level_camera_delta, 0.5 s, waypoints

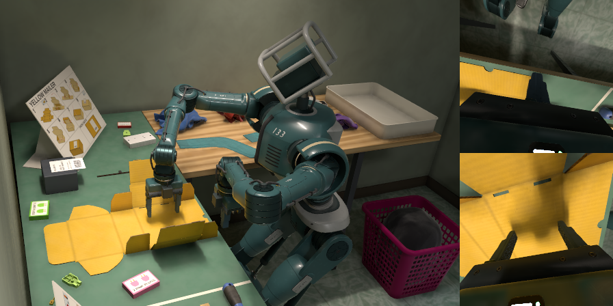R -136 957 1331, 0 100 -1, 92 0 38, 84. L 66 942 1266, 0 100 0, 39 0 -92, 0. Base. Camera 991, 4 48 88, 100 -9 0

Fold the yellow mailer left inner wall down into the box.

R496534500500500500500 L483493491500500500500 B500500500
